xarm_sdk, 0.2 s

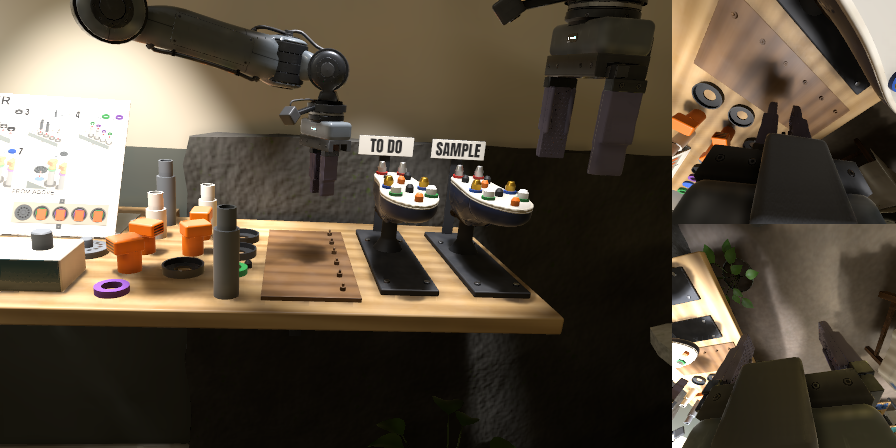R 525 -101 286, 0 0 -100, 0 -100 0, 94. L 302 340 145, 0 0 -100, 52 -86 0, 20. Base. Camera 239 -600 345, 10 96 -27, 99 -8 6
right.set_servo_cartesian([525.1, -100.7, 285.8, -180.0, 0.0, 0.0])
right.set_gripper_position(850)
left.set_servo_cartesian([302.1, 340.1, 145.2, -179.9, 0.2, 31.1])
left.set_gripper_position(178)
base.move(0.0, 0.0, 0.0)

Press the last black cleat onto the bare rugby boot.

right.set_servo_cartesian([524.9, -100.6, 285.5, -180.0, 0.0, 0.0])
left.set_servo_cartesian([262.3, 329.5, 121.2, -179.9, 0.2, 46.6])
